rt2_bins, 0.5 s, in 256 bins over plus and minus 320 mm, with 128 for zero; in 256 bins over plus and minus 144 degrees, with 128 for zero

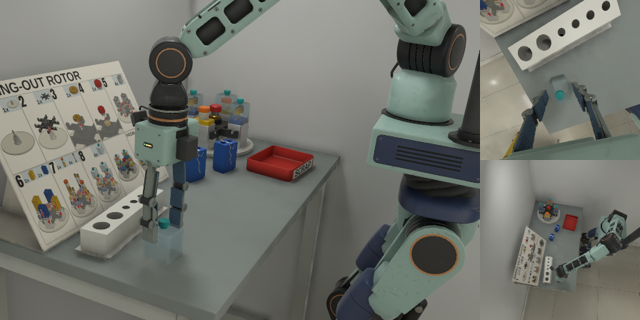R 389 444 64, 0 0 -100, -14 -99 0, 60. Base. Camera -4 1139 468, 33 -88 -33, -92 -38 9

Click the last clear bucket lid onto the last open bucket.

0 128 128 125 128 128 128 198 128 128 128
